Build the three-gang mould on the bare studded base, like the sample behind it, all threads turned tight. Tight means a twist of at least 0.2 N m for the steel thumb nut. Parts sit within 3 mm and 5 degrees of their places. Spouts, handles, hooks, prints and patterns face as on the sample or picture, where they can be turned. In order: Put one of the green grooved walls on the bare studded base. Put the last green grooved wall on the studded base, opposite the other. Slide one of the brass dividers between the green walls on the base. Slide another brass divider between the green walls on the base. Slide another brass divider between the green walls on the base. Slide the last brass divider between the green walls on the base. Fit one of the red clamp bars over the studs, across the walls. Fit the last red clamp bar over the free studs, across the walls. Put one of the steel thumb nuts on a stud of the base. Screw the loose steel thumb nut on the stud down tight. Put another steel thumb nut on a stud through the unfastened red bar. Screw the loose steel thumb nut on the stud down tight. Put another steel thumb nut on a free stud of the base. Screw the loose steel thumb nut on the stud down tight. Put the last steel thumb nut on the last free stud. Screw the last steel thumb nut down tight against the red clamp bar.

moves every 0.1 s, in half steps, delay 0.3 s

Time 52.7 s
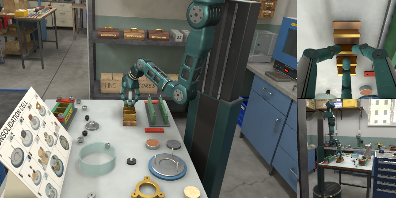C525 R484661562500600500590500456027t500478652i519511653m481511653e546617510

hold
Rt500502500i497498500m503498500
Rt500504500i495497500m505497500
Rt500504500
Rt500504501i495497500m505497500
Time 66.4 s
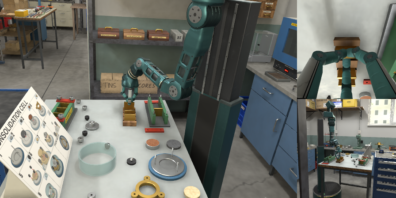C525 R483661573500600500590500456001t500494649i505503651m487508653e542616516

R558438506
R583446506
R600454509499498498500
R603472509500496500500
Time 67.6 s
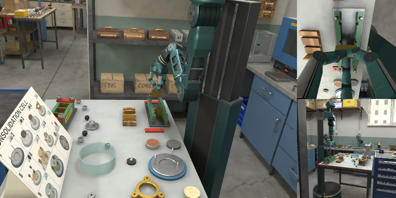C525 R521643577498600501591502460001t500494649i505503651m487508653e551617513

hold
hold
hold
R497502500496500495500
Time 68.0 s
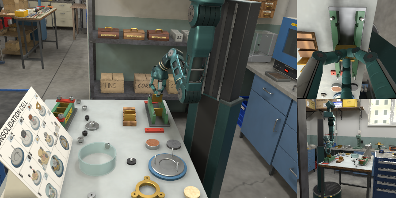C525 R522649577498600501591502460001t500494649i505503651m487508653e552617510

R497506500491500492500
R497504500
R498500501498500497500
hold
hold
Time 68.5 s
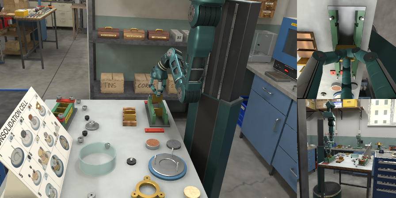C525 R522650577501600498591498460001t500494649i505503651m487508653e551617512

hold
hold
R500500497
hold
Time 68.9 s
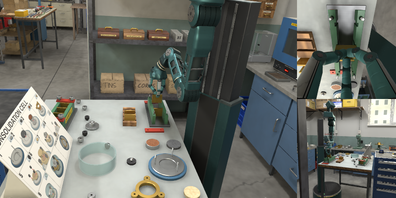C525 R522650577502600496591497460001t500494649i505503651m487508653e551617513

hold
hold
R500506500
R500512500500498500500
R500514500
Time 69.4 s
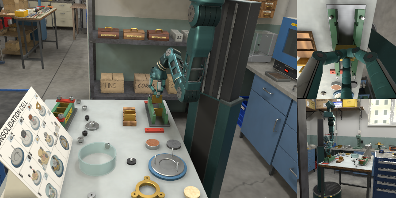C525 R522650577502600497591497460001t500494649i505503651m487508653e551617512

R500512500
hold
R502502499
hold
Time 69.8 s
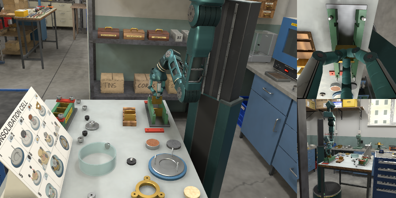C525 R522653577502600497592497460001t500494649i505503651m487508653e551617512

hold
R500514500
R500530500
R500538500
